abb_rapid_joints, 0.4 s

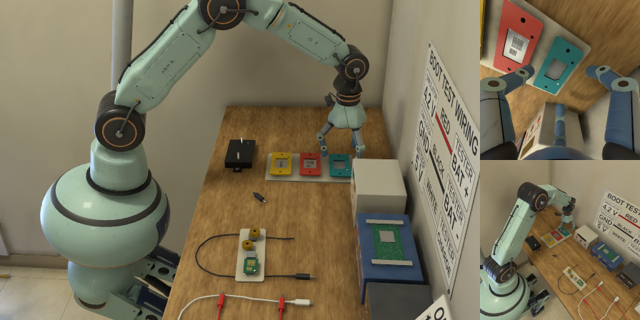R joints -9 27 88 -2 54 14, 521 84 58, 1 0 -100, 100 -7 1, 89, tips 0 -53 147, 45 26 147, -45 26 147. Torso joints 165. Camera 324 -1143 811, -6 85 -53, 100 4 -4
MoveAbsJ [-9.0,27.1,87.9,-2.3,53.5,14.2], vmax, fine, tool0;
g_MoveTo 88.7;
Set_thumb [0.0,-52.5,146.8];
Set_index [45.1,26.4,146.9];
Set_middle [-45.1,26.4,146.9];
Set_torso [164.9];

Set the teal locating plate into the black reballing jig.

MoveAbsJ [-9.4,29.3,88.6,-2.5,50.6,14.7], vmax, fine, tool0;
g_MoveTo 89.2;
Set_thumb [0.0,-52.2,146.8];
Set_index [45.3,26.6,146.9];
Set_middle [-45.4,26.6,146.9];
